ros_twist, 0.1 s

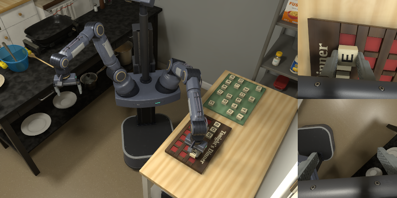R 312 -466 298, 0 0 -100, 0 -100 0, 110. L 657 191 75, 0 0 -100, -67 -74 0, 33. Base. Camera 1422 -132 1338, -69 7 -72, 12 99 -2

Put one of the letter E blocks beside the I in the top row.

right_twist: {linear: {x: 0.000, y: 0.000, z: 0.000}, angular: {x: 0.00, y: 0.00, z: 0.00}}
right_gripper: {position: 0.110}
left_twist: {linear: {x: 0.023, y: -0.024, z: -0.048}, angular: {x: 0.06, y: 0.02, z: -0.13}}
left_gripper: {position: 0.024}
cmd_vel: {linear: {x: 0.000, y: 0.000}, angular: {z: 0.00}}
